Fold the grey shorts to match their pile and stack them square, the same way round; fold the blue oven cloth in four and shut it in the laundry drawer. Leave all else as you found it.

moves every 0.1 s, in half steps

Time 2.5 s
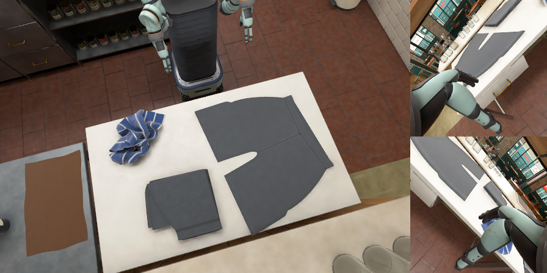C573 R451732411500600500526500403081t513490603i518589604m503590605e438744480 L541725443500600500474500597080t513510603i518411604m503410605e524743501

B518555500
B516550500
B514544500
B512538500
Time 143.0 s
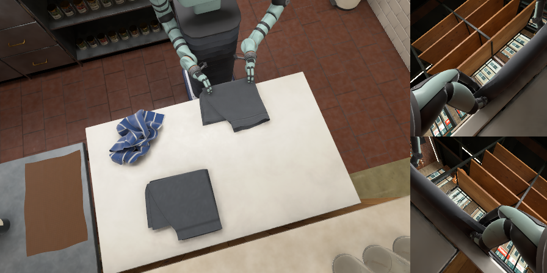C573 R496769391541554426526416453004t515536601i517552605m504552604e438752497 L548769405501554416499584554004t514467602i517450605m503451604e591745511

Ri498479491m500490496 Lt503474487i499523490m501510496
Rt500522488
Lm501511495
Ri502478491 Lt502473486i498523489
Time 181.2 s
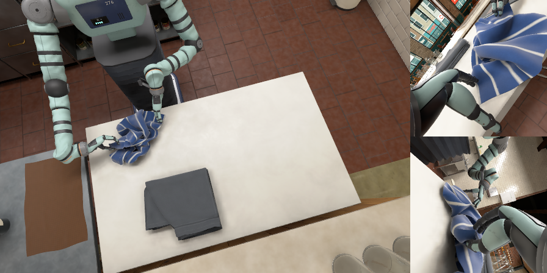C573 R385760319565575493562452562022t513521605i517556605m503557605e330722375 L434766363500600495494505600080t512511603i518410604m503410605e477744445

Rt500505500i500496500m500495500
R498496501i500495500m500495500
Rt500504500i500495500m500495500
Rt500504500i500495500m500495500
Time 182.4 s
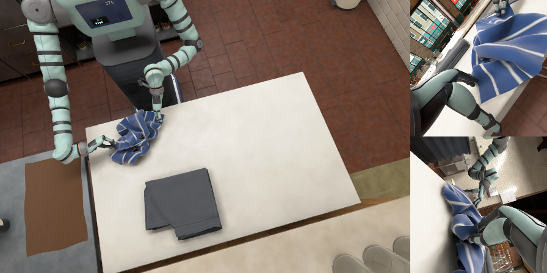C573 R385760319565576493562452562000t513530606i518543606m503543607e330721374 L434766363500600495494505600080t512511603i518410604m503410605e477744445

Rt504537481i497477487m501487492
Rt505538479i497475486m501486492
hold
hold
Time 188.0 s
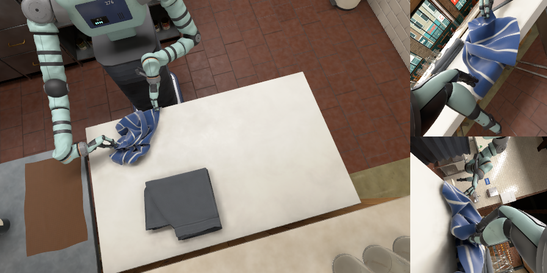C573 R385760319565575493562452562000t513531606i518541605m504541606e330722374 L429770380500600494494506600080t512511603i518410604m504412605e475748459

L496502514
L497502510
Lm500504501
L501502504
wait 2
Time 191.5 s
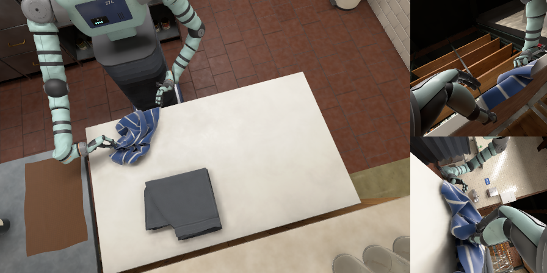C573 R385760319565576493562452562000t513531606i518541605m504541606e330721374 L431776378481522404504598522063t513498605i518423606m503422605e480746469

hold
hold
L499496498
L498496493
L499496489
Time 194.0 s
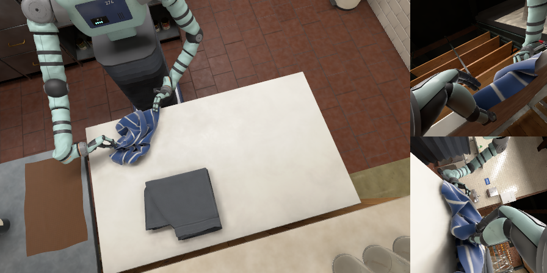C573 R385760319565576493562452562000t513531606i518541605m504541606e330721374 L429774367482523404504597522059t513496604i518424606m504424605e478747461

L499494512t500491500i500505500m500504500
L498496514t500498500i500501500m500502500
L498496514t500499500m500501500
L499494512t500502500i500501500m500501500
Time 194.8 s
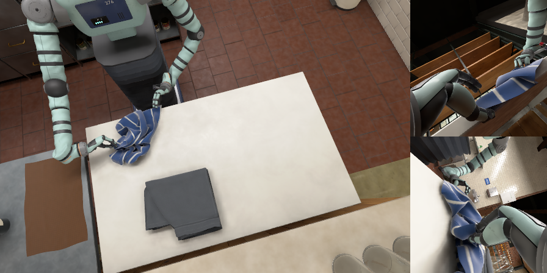C573 R385760319565576493562452562000t513531606i518541605m504541606e330721374 L428772372482523404504597522049t513491604i518429606m504430605e479747465

L497490510t500499500i500501500
L499490510t500497500i500504500m500504500
L500488508t500496500i500505500m500505500
L500488506t500496500m500505500
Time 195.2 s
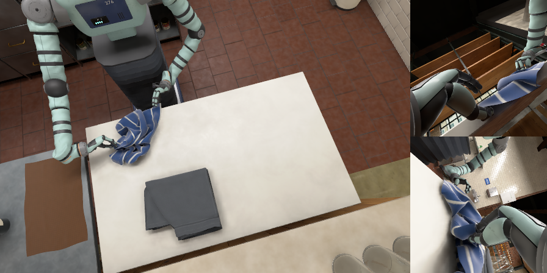C573 R385760319565576493562452562000t513531606i518541605m504541606e330721374 L428770374482523404504597522041t513487605i517434606m504434605e481746467

L501488504t500496500i500505500m500505500
L501490502t500496500i500505500m500505500
Lt500495499i500505499m500502499
L499496502t501486497i500510498m500505499
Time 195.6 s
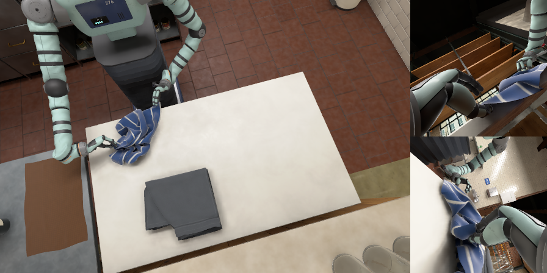C573 R385760319565576493562452562000t513531606i518541605m504541606e330721374 L428769374482523404504597522030t513482604i517440605m504439605e481746468

Lt500501500i500501500m499500500
Lt500495500i500504500m500503500
Lt499505502i500496501m500499501
hold
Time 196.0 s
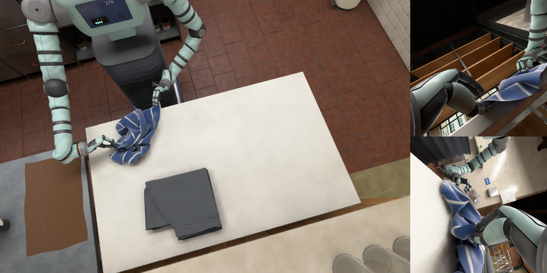C573 R385760319565576493562452562000t513531606i518541605m504541606e330721374 L428769374482522404504597522023t513478604i517443605m503441605e481746468

Lt500504500
hold
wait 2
Li500501500m500501500
L499500502t500498500i500502500
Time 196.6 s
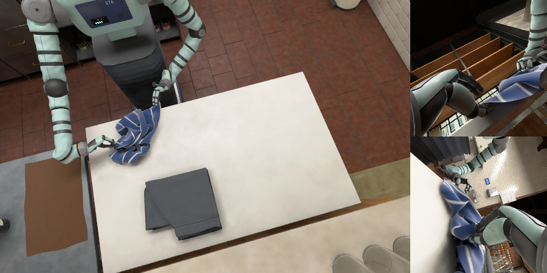C573 R385760319565576493562452562000t513531606i518541605m504541606e330721374 L428769374482522404504597522027t513481604i517441605m503441606e481746468

Lt500491499i500506499m500504499
L499500502t500496501i500505500m500505500
L501500502t500497500i500505500m500505500
L501500502t500498500i500504500m500505500
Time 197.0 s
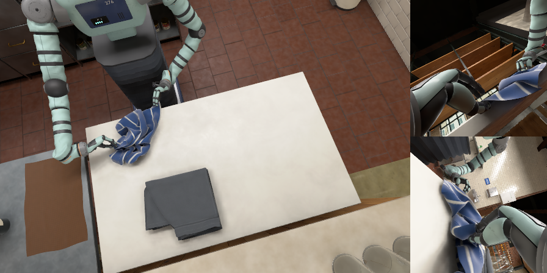C573 R385760319565576493562452562000t513531606i518541605m504541606e330721374 L428769374482522404504597522018t513476604i517446605m504445605e481746467

L499502502t500497499i500502499m500501499
Lt501487496i500508497m500504498
L500500500t500497500i500504500m500505500
L500500500i500501501m500503501
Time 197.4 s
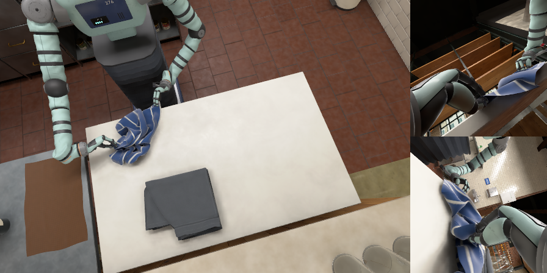C573 R385760319565576493562452562000t513531606i518541605m504541606e330721374 L428770374482522404504597522004t513468602i517453604m504450604e481746467

L499500502t499502502i500500502m500503501
Lt500499501i500503501m500504500
Lt500497501i500505500m500505500
Lt500496500i500506499m500505500
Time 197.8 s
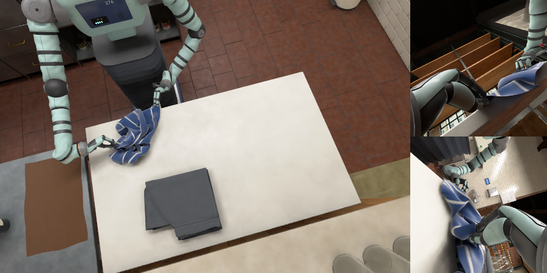C573 R385760319565576493562452562000t513531606i518541605m504541606e330721374 L428770374482522404504597522001t513469605i517455606m504455605e481746467

Lt500495500i500506499m500505500
Lt500495500i500505499m500505500
Lt500494500i500505499m500506500
Lt500490497i499506498m500504498
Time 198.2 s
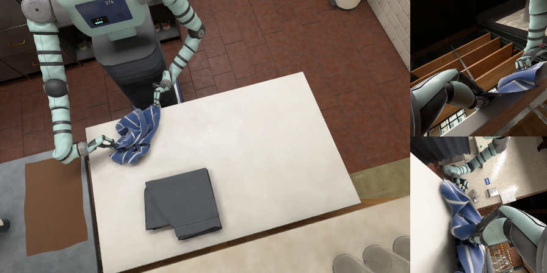C573 R385760319565576493562452562000t513531606i518541605m504541606e330721374 L428770374482522404504597522000t513469606i518456606m503458607e481746467

Lt502476490i498515493m501509495
Lt504465482i497523488m501513492
Lt504463479i497525486m501514492
Li496524487
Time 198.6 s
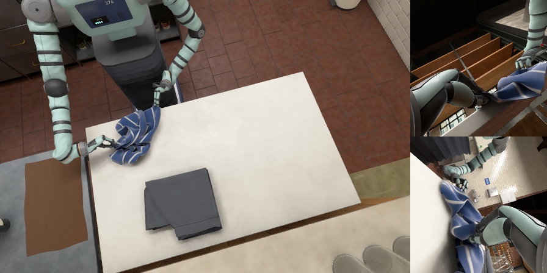C573 R385760319565576493562452562000t513531606i518541605m504541606e330721374 L428770374482522404504597522000t514466605i518458605m504462605e481746467

hold
hold
R497480503501506498500 L504478499506498500500
R494460507503514497500 L509458498513498497500
R489452510505518497500 L511450499516498496500
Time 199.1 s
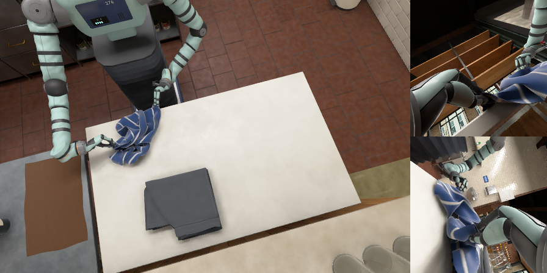C573 R384756319565575491565451558000t513531606i518541605m504541606e327725377 L430766373484528405504596527000t514465605i518459605m504462605e484745469

R489450510507520496500 L511446497516498496500
R491450510508522494500 L514444493515498498500t504466480
R493452511508524494500 L517446492515498498500
R493456511510526494500 L519446491515498498500
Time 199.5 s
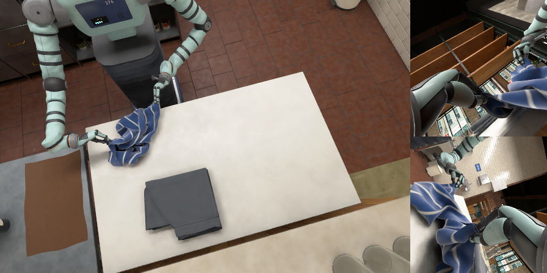C573 R382746321565574483572446543000t513531606i518541605m504541606e320732384 L433756372486540409506592539000t514465605i518458605m504462605e489741473

R493456513510526494500 L519446491513498497500
R492456514508528494500 L521444491513498497500
R492456514508530492500 L523444490515500498500
R494458515510530492500 L526446488513500497500
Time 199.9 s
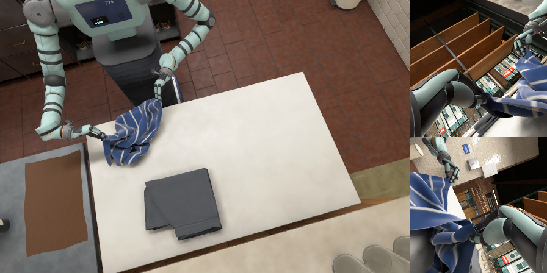C573 R381736323563573474577441523000t513532606i518541605m504541606e316737392 L437744370487550415508586550000t514465605i518458605m504462605e494737474

R494458515510530492500 L528448487513498499500e543464472
R493458517510530492500 L528448487513498499500
R493458517510532492500 L526446486513498497500
R493458517510532494500 L526446488515498498500
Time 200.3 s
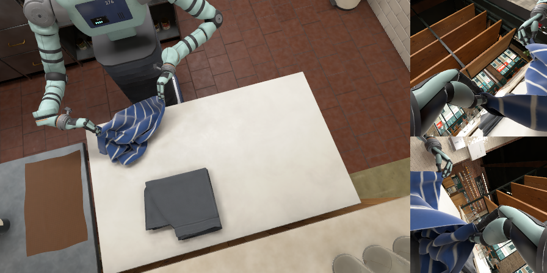C573 R379728325560572465577436499000t513532606i518541605m504541605e313741400 L444733366489559420509581558000t514465605i518458605m504462605e504728467

R493458517510532494500 L526446488513498499500
R493456517510532492500 L526446488513498499500
R493456517510530492500 L526446488513498499500e538438465
R493458517510530494500 L524448488511498499500e533436467
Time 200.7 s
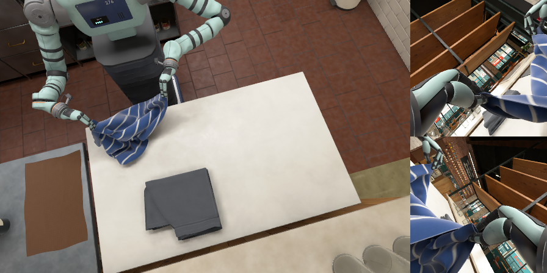C573 R378719329554573458571434476000t513532606i518542605m504541605e312744404 L450722364490566426508575566000t514465605i518458605m504462605e512716460

R495460517510530494500 L524450488511498499500
R495462517508528494500 L521452489509498498500
R496464515508528494500 L521456491509496498500
R496464515507526496500e532506496 L521456491509496498500
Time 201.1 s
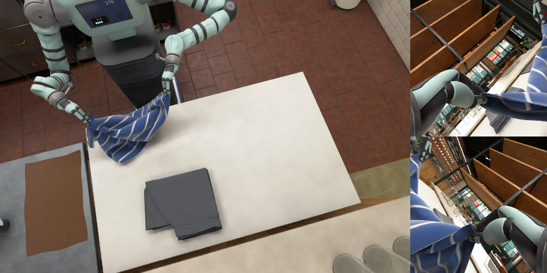C573 R377711332547574451560433456000t513532606i518542605m504540605e316745406 L455713361492572431508570571000t514464605i518458606m504462605e517704455

R496466514507524496500e533504494 L519460491506498500500
R495470511507524496500e531502494 L517464492506498500500
R495472511507522496500e529500491 L516466494506498500500
R497476512507518498500e528498489 L514468493504498499500
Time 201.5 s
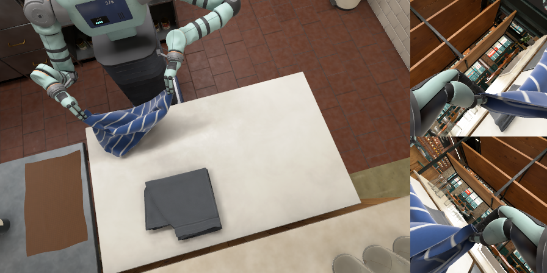C573 R376704334540575448549434443000t513532606i518542605m504540605e322746404 L459705359494575434507566575000t514464605i518458606m504462605e520694453

R497480512505514497500 L512472495502498499500
R498484508502508499500
L499492502
R498498501500502500500 L498496501500500500500
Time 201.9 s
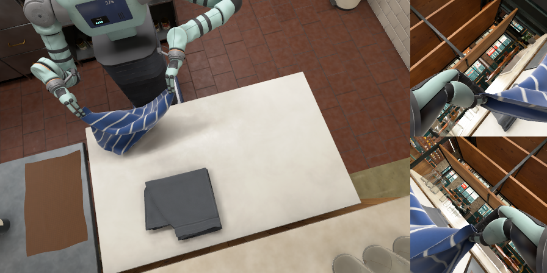C573 R375702335537576447544435438000t513532606i518542605m504540605e326745403 L461702358495576435507565576000t514464605i518458606m504462605e520691453

hold
hold
L499496502
hold
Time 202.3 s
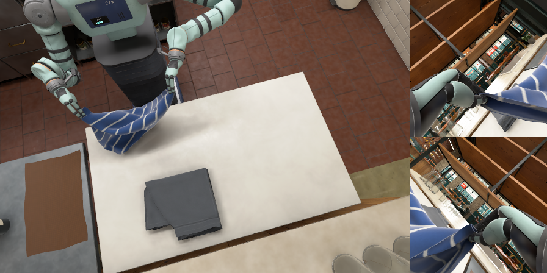C573 R375702335537576447544435437000t513532606i518542605m504540605e326745403 L461702358494576435507565576000t514464605i518458606m504462605e520691453

hold
hold
hold
hold
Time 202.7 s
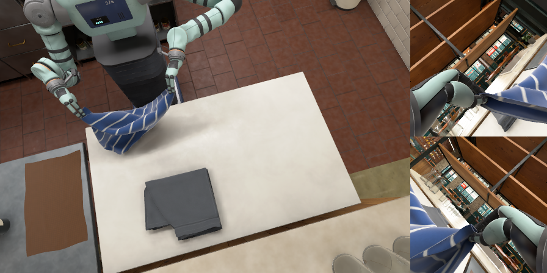C573 R375702335537576447544435437000t513532606i518542605m504540605e326745403 L461702358495576435507565576000t514464605i518458606m504462605e520691453

hold
hold
hold
hold
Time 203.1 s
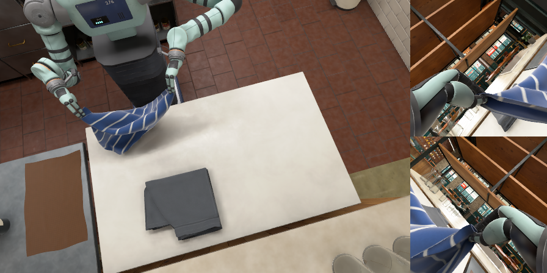C573 R375702335537576447544435437000t513532606i518542605m504540605e326745403 L461702358495576435507565576000t514464605i518458606m504462605e520691453

hold
hold
hold
hold
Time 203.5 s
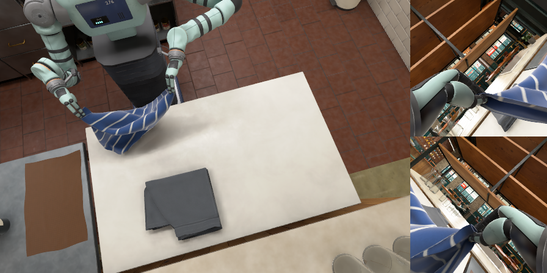C573 R375702335537576447544435437000t513532606i518542605m504540605e326745403 L461702358494576435507565576000t514464605i518458606m504462605e520691453

hold
hold
hold
hold
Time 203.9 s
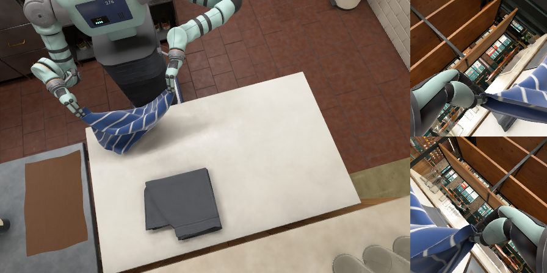C573 R375702335537576447544435437000t513532606i518542605m504540605e326745403 L461702358495576435507565576000t514464605i518458606m504462605e520691453

hold
hold
hold
hold
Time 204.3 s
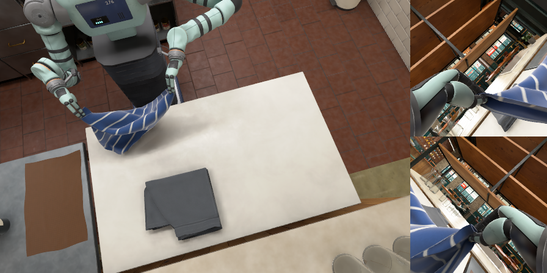C573 R375702335537576447544435437000t513532606i518542605m504540605e326745403 L461702358495576435507565576000t514464605i518458606m504462605e520691453

hold
hold
hold
hold
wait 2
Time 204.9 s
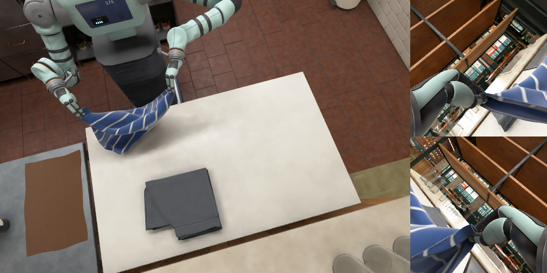C573 R375702335537576447544435437000t513532606i518542605m504540605e326745403 L461702358495576435507565576000t514464605i518458606m504462605e520691453

hold
hold
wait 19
B497502500
B488508500
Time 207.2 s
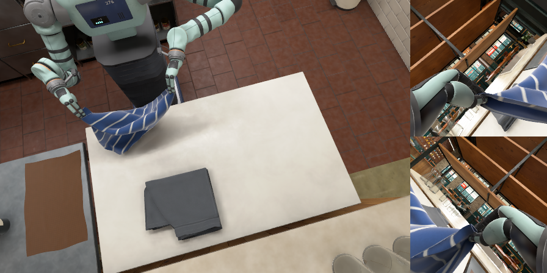C573 R375702335537576447544436437000t513532606i518542605m504540605e326745403 L461702358495576436507565576000t514464605i518458606m504462605e521691454

R498496506 B475517501
B465524501
B460527501
B461527502
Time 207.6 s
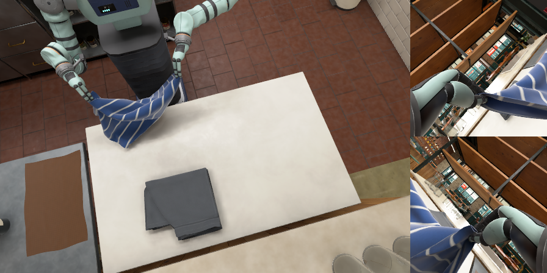C573 R381702352537576447544435438000t513532606i518542605m504540605e332746419 L467702375495576435507565576000t514464605i518458606m504462605e526690470

B467523502
B479514501
hold
hold
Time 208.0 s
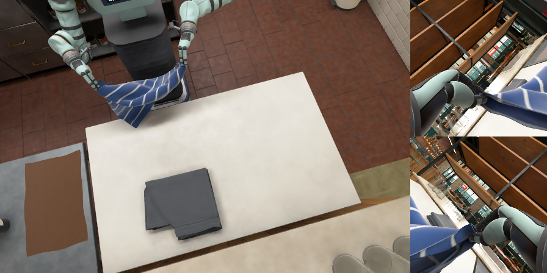C573 R386701364537576447544435438000t513532606i518542605m504540605e336745430 L472701387495576435506565575000t514464605i518458606m504462605e530691480

hold
hold
R505490514
hold
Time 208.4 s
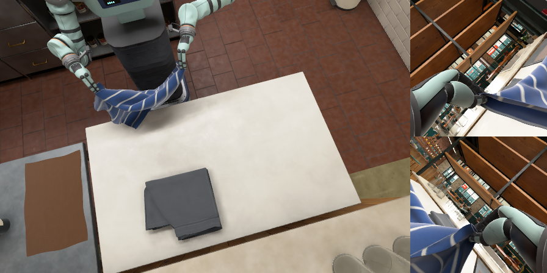C573 R385702361537576447544436438000t513532606i518542605m504540605e336745429 L471702385495576436506565576000t514464605i518458606m504462605e530690481

hold
hold
hold
hold
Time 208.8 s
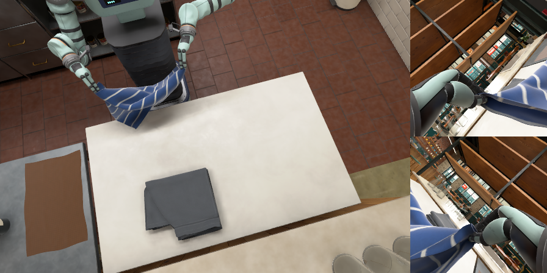C573 R386702362537576447544436438000t513532606i518542605m504540605e336745429 L471702385495576435506565576000t514464605i518458606m504462605e530691481

hold
hold
hold
hold
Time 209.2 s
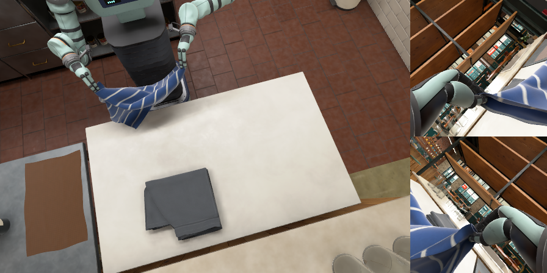C573 R386702362537576447544435438000t513532606i518542605m504540605e336745429 L471702385495576435506565576000t514464605i518458606m504462605e530690481

hold
hold
hold
hold
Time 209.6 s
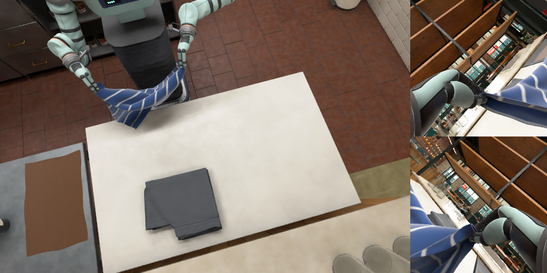C573 R386702362537576447544436438000t513532606i518542605m504540605e336745429 L471702385495576435506565576000t514464605i518458606m504462605e530691481

hold
hold
hold
hold
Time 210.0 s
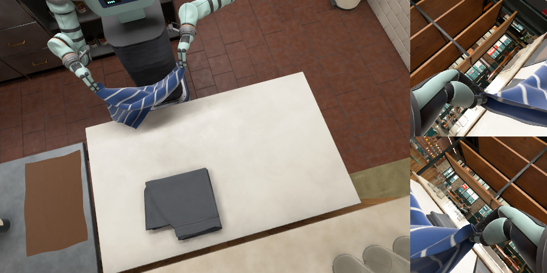C573 R386702362537576447544435438000t513532606i518542605m504540605e336745429 L471702385495576435506565576000t514464605i518458606m504462605e530691481

hold
hold
hold
hold
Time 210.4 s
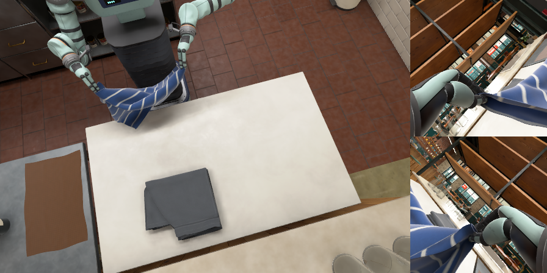C573 R386702362537576447544435438000t513532606i518542605m504540605e336745429 L471702385495576435506565576000t514464605i518458606m504462605e530691481

hold
hold
hold
hold
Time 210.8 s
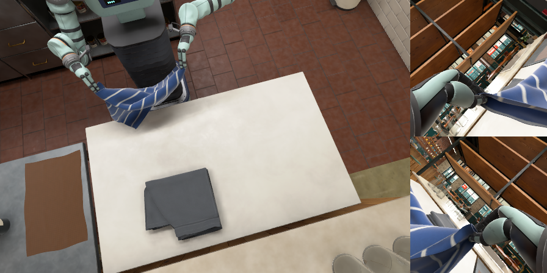C573 R386702362537576447544435438000t513532606i518542605m504540605e336745429 L471702385495576435506565576000t514464605i518458606m504462605e530691481

hold
hold
hold
hold
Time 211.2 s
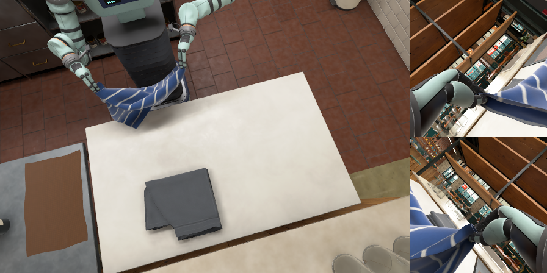C573 R386702362537576447544435438000t513532606i518542605m504540605e336745429 L471702385495576435506565576000t514464605i518458606m504462605e530691481

hold
hold
hold
hold
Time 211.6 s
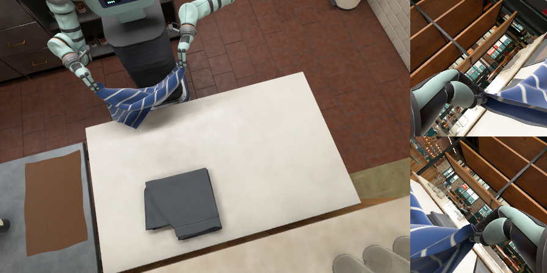C573 R386702362537576447544435438000t513532606i518542605m504540605e336745429 L471702385495576435506565576000t514464605i518458606m504462605e530691481

hold
hold
hold
hold
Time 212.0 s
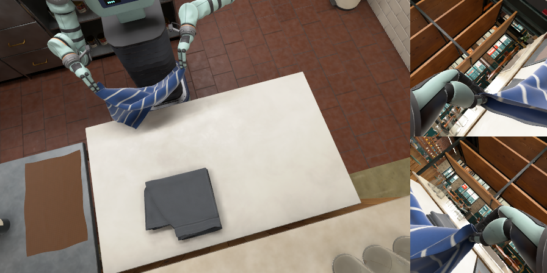C573 R386702362537576447544435438000t513532606i518542605m504540605e336745429 L471702385495576435506565576000t514464604i518458606m504462605e530691481

hold
hold
hold
hold
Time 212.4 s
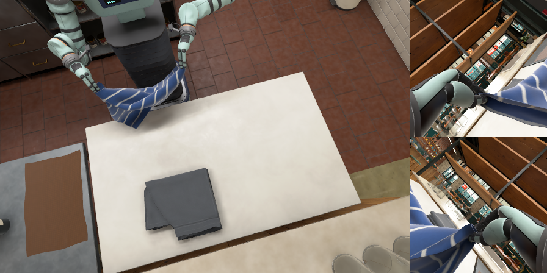C573 R386702362537576447544435438000t513532606i518542605m504540605e336745429 L471702385495576435506565576000t514464604i518458606m504462605e530691481

hold
hold
hold
hold
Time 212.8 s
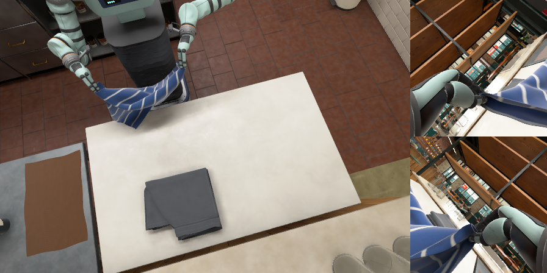C573 R386702362537576447544435438000t513532606i518542605m504540605e336745429 L471702385495576435506565576000t514464604i518458606m504462605e530691481

hold
hold
hold
hold
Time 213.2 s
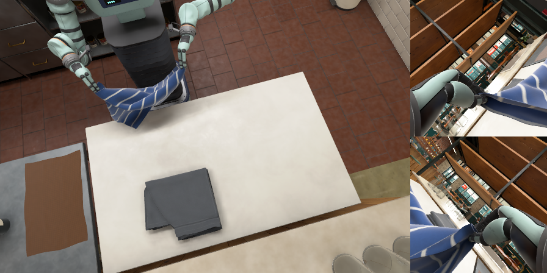C573 R386702362537576447544435438000t513532606i518542605m504540605e336745429 L471702385495576435506565576000t514464604i518457606m504462605e530691481

hold
hold
hold
hold
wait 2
